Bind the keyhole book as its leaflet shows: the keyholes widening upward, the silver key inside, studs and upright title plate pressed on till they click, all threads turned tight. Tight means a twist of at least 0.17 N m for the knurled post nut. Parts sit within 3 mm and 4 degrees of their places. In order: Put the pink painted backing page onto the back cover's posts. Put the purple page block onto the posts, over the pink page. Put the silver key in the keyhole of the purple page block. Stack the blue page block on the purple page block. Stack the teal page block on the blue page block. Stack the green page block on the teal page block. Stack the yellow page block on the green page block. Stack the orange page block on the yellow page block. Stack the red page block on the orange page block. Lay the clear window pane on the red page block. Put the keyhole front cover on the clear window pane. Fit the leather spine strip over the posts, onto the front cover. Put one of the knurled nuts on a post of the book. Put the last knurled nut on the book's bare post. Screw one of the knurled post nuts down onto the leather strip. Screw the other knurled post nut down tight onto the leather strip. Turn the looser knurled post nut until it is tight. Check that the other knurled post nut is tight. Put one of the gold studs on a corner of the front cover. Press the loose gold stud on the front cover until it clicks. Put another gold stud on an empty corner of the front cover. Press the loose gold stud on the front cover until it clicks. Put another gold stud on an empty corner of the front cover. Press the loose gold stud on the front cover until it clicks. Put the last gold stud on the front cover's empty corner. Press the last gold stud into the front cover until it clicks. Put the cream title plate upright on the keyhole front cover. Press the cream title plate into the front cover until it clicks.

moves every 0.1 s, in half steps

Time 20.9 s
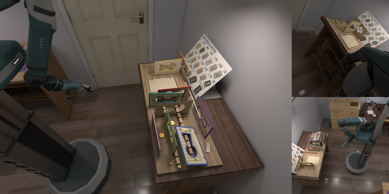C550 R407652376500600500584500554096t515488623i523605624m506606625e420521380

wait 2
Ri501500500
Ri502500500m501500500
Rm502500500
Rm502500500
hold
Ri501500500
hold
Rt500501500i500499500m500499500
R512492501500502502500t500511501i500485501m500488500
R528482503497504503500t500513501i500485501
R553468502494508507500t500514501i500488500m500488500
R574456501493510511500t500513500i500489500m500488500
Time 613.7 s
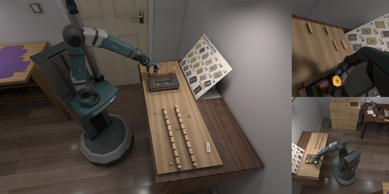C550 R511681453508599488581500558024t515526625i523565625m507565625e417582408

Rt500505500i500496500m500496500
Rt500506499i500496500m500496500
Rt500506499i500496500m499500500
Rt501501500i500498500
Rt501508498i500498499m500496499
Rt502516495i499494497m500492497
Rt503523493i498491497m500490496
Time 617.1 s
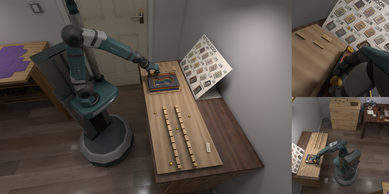C550 R511681453498598519599499514023t514526624i525564625m506563624e416582407

Rt501495500i499505500m500510502
Rt501496500m500509502
R500502500498498501500t501498500m500508502
R500502502494492501500t500501500
R501504504490486498500t500502500m500506502
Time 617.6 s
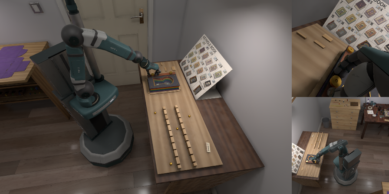C550 R511681453497598517599500516034t515522624i524569625m506571624e416582407

R499504504488482497500m500505502
R499504504488482499500m500504502
R499504504488484499500m500503502
R499504506488484497500m501503502
R499502506490484498500m501503503
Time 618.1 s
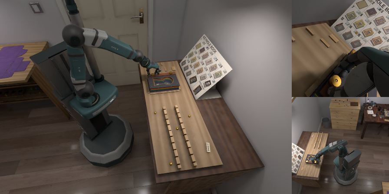C550 R511681453498600506595500531032t515523624i524569625m506572625e417582408

R499502506490484498500
R499504506489484495500m500502502
R499504506489482495500
R497504505488482497500
R497504505490484498500m501502501
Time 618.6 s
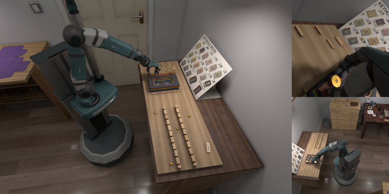C550 R511681453502600496589500546032t515523624i524569625m506572626e417582408

R497504503491484496500
R497504503491484494500m501501500
R497504505489484493500
R497504503491486496500
Rm500499499
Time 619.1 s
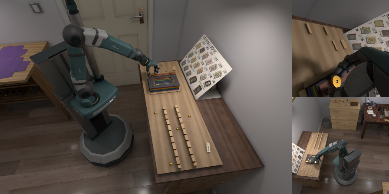C550 R511681453508599489582500558032t516524624i524569625m507572626e417582408

Rt499500501m499499499
Rt499499500i500501500m499498499
Rt500505500i500498500m499495499
Rt500513497i499494499m500492498
Rt501520495i499490498m500490497
Rt502518495i499491498m500491497
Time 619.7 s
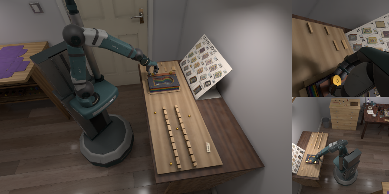C550 R510681453508599488581500558019t515530623i523564624m506564624e417582408

Rt502517495i500493498m500493498
hold
R502502500502504500500t502518495
R502502500507510504500i499494499m499493498
R504502501509516504500
R504502499511516505500
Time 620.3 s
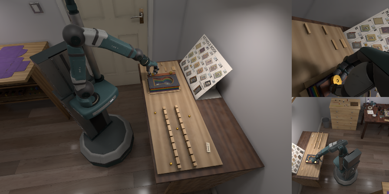C550 R510681453505599491585500553017t514530624i524562624m506562624e417582408

R504502499511516505500
R504502499511518505500
R504502499511518505500
R503502497511518505500
R503502497511516505500
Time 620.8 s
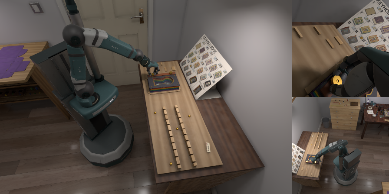C550 R510681453500600501592500539016t514530624i524561624m506562624e417582408

R503502497511516505500
R503502497511518505500
R503502495512518503500
R503502495512518503500t504518494
R503502495512518503500
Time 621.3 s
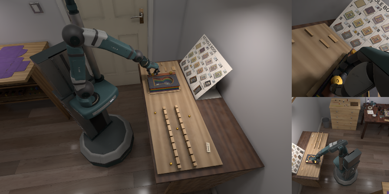C550 R511681453498599511597500525016t514531624i524561624m506562624e417582408

R503502495512518503500
R501502496512518503500
R501502496510514502500
hold
hold
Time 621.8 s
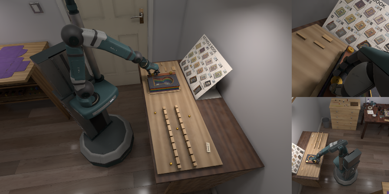C550 R511681453498598519599499514016t515531624i524561624m506562624e416582407

hold
Rt502509497i499497499m500496499
Rt499500500i500499500m500499500
Rt500498500i500502500m500502500
Rt500497500i500504500m500505500
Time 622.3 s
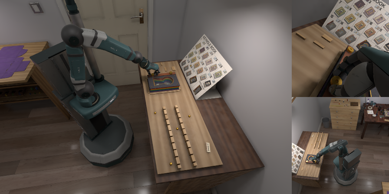C550 R511681453498598519599500514020t515528624i524562625m506563623e416582407

Rt500497500i500505500
R500502500i500503500m500504501
Rt500498500m500503501
Rt500498500m500503501
R500502502498496500500m500504501
R501502502494490499500
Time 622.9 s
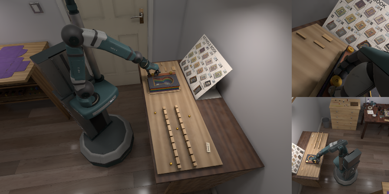C550 R511681453498598518599500515026t515525624i524566625m506567623e416582407

R501502504490486498500m500504502
R499502504488484499500t500499500
R499502504488484499500
R499502504488484497500
R499502504489482495500t500501500
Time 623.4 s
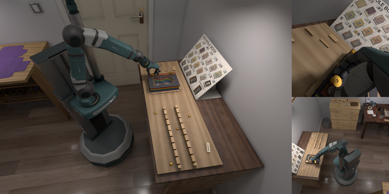C550 R511681453498600507596500530028t515524624i524566625m506568624e417582408

R499502504489482495500
R499502504488484497500
R499502504490484498500
R499502504491484496500t499500500
R499502504489482495500m499500500
